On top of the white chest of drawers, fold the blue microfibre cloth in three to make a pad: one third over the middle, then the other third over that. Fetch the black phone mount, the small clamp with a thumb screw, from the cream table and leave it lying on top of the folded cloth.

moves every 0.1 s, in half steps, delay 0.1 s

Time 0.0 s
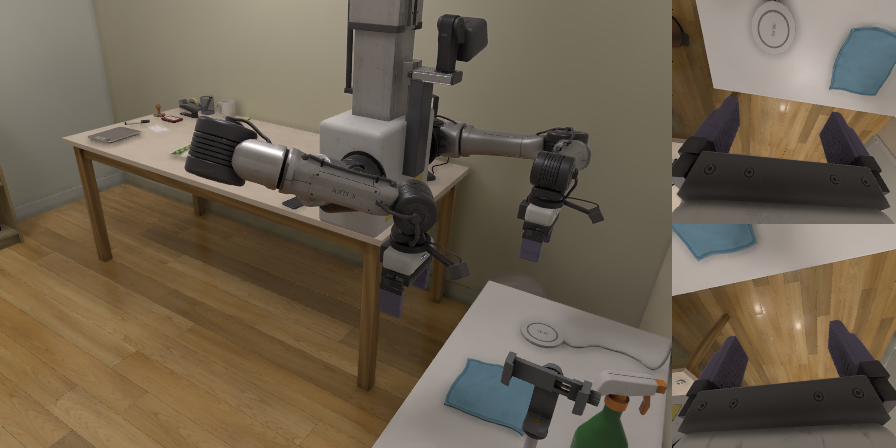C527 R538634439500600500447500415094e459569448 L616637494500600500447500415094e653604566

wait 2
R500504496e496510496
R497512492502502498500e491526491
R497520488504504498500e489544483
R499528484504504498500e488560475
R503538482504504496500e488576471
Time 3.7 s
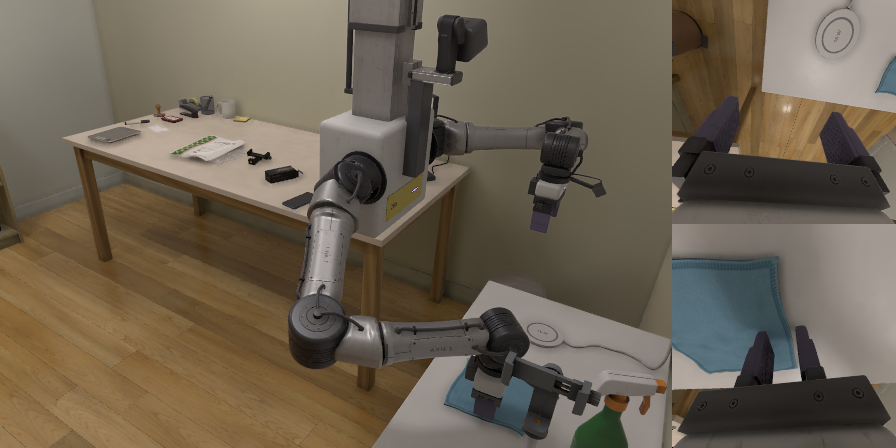C527 R582691429500600502454502411028e499642425 L633637529500600500447500415094e665606601

R500532500 L531500564
R500518500 L528500556
L522500546
L512500527
hold
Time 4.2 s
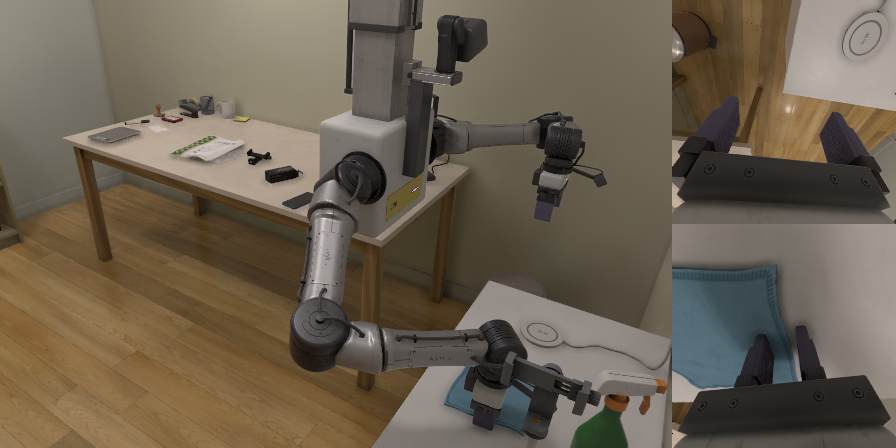C527 R582696429501600502455502411028e500644426 L640637543500600500447500415094e666607618

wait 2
R498504500500502500486
R498506500
hold
R500504500
hold
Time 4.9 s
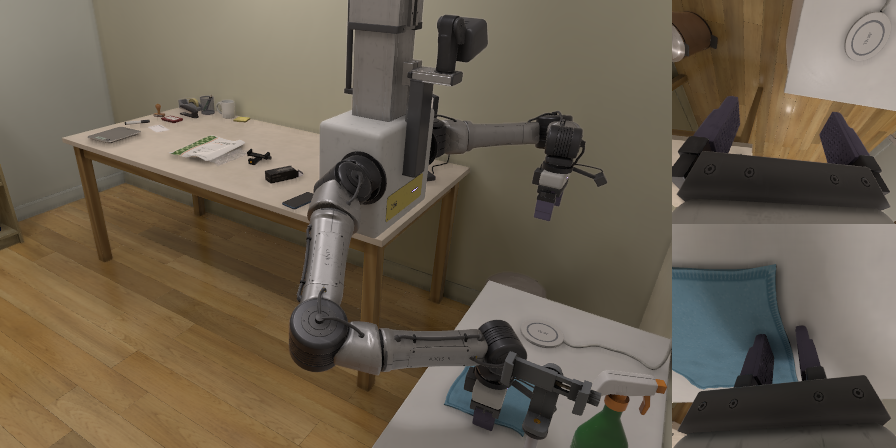C527 R582696429501600502454503411028e500644426 L640637543500600500447500415094e666608619

R500506500
hold
R498504502
R496506500498500502491
R496504502498500502493
R500488506496500502495
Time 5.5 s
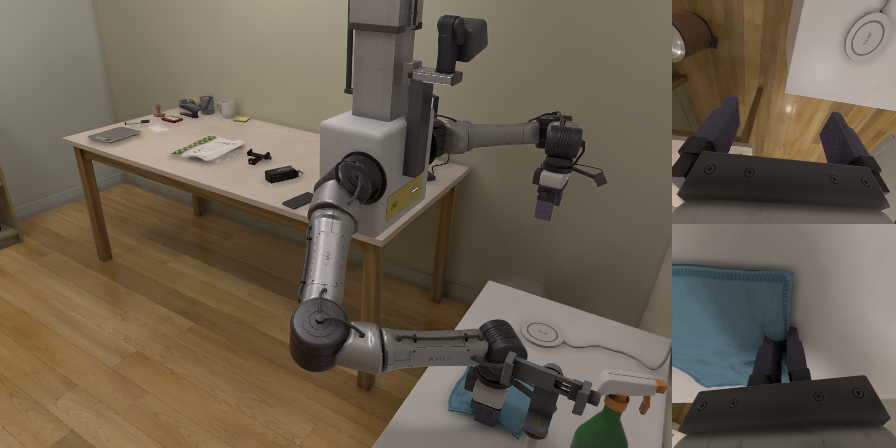C527 R582696429501600502454502411007e500644426 L640637543500600500447500415094e666608619

R505470512494500502500
R512458523487500507500
R516460531481500512500
R519470533479500512500
R514480525483500509500
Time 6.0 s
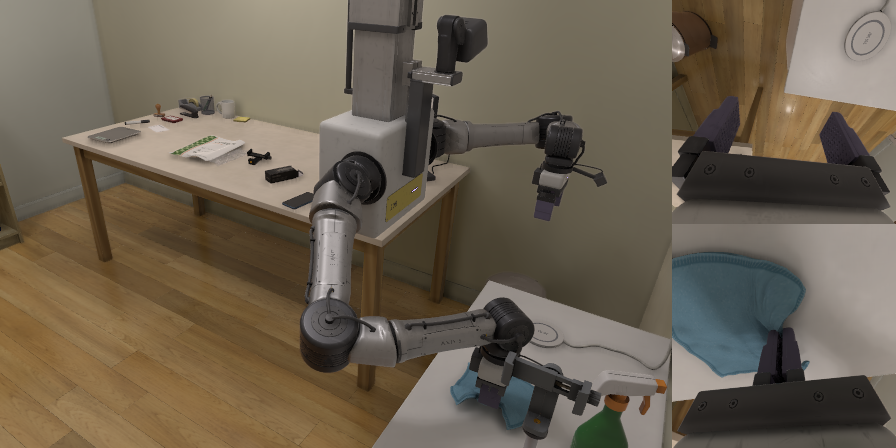C527 R584689434495600491454490412003e505644425 L640637543500600500447500415094e666608619

hold
R500496504
hold
R500500500
hold
hold
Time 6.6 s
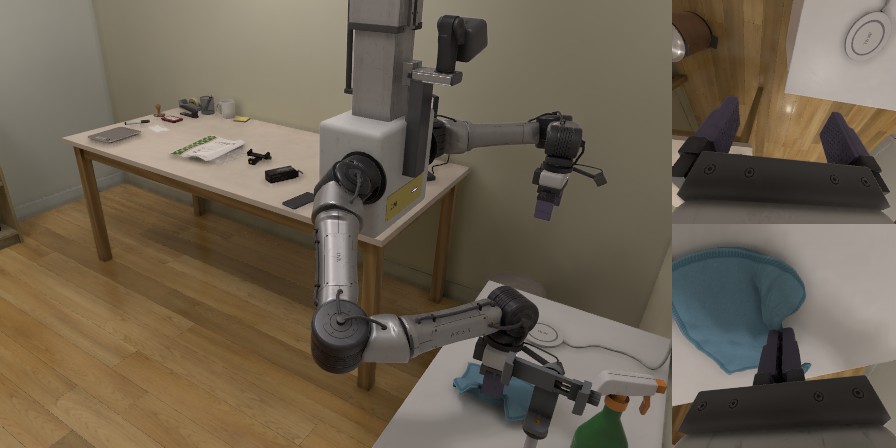C527 R586687436492599486455484412003e509645425 L640637543500600500447500415094e666608619

hold
R502502502494500502500
R504502506487500507500
R507502511477500512500e536502503
R507504513471500514500e546496502
R509506513469502516500e554490502
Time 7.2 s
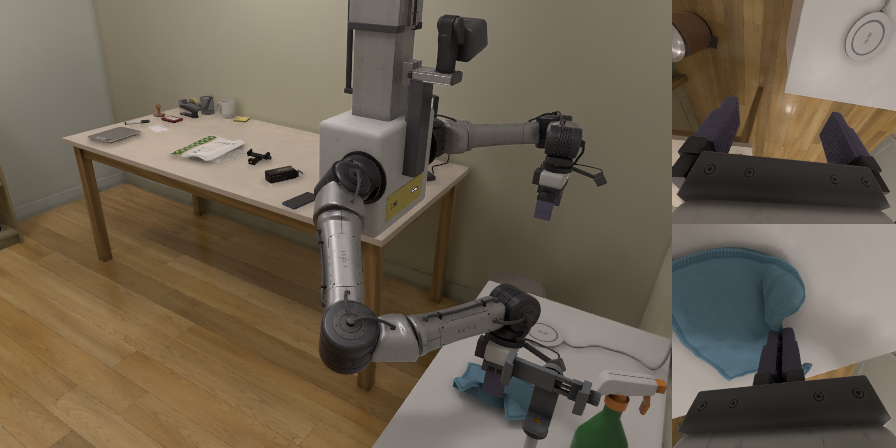C527 R587687438487596475456471415003e513645426 L640637543500600500447500415094e666607619

R509508515467502517500e560490503 L500502500
R509512517467502517500e561490505
R509518517471500516500e561490507
R507518515477500514500e553486506
R505514510483500509525e540482503
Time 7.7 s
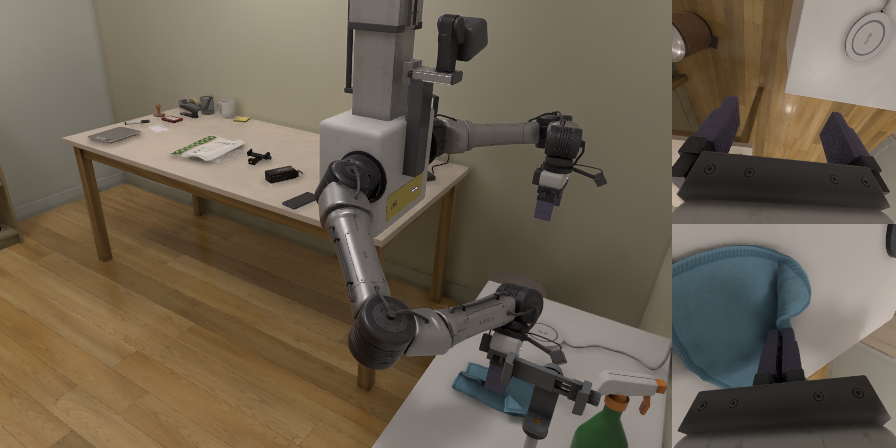C527 R589691442473583450461444427003e528643427 L640637544500600500447500415094e666607619

R502506506e524482500
R502502504e514484499
hold
hold
R500502500
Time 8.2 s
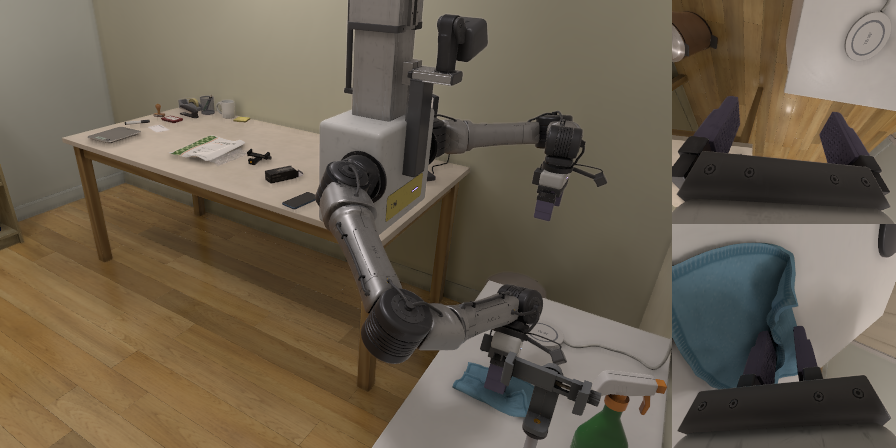C527 R589692443471579446463439430028e534639427 L640637543500600500447500415094e666607619

hold
hold
hold
hold
R505486512e512484499
R510472523502500500500e522470498
